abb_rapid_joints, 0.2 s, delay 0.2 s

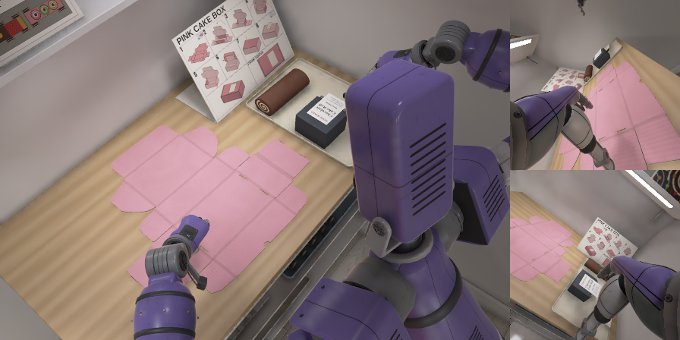R joints 80 126 -40 128 110 -58 13, 321 -410 306, 0 0 -100, 100 0 0, 72, tips 15 -12 123, 15 105 124, 6 44 75, -10 40 66. L joints 79 61 -59 113 88 -47 -39, 495 136 115, 31 -11 -95, -22 96 -18, 71, tips 15 12 123, 15 -104 124, 6 -44 74, -10 -40 66. Torso joints 449. Base. Camera 0 474 1178, 39 -45 -80, -78 -63 -2
T_ROB_R: MoveAbsJ [80.3,126.5,-40.3,127.9,110.5,-57.6,13.0], vmax, fine, tool0;
T_ROB_R: g_MoveTo 71.9;
T_ROB_R: Set_thumb [15.1,-12.3,123.0];
T_ROB_R: Set_index [15.1,105.4,123.7];
T_ROB_R: Set_middle [5.9,43.8,74.5];
T_ROB_R: Set_ring [-9.7,39.9,66.5];
T_ROB_L: MoveAbsJ [78.6,60.7,-59.2,113.2,88.4,-47.4,-39.1], vmax, fine, tool0;
T_ROB_L: g_MoveTo 70.9;
T_ROB_L: Set_thumb [15.1,12.2,123.0];
T_ROB_L: Set_index [15.3,-103.7,124.4];
T_ROB_L: Set_middle [6.0,-43.7,74.4];
T_ROB_L: Set_ring [-9.7,-40.2,66.4];
Set_torso [448.6];
Set_base [0.0,0.0,0.0];

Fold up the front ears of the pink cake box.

T_ROB_R: MoveAbsJ [80.3,126.5,-40.3,127.9,110.5,-57.7,13.0], vmax, fine, tool0;
T_ROB_R: g_MoveTo 72.1;
T_ROB_R: Set_thumb [14.9,-12.0,123.1];
T_ROB_R: Set_index [15.0,105.7,124.2];
T_ROB_R: Set_middle [6.0,43.8,74.4];
T_ROB_R: Set_ring [-9.7,39.9,66.4];
T_ROB_L: MoveAbsJ [75.2,63.2,-57.1,109.6,98.1,-56.0,-39.3], vmax, fine, tool0;
T_ROB_L: g_MoveTo 71.2;
T_ROB_L: Set_thumb [15.1,12.0,123.1];
T_ROB_L: Set_index [15.2,-105.7,124.2];
Set_base [-0.2,-0.1,0.0];
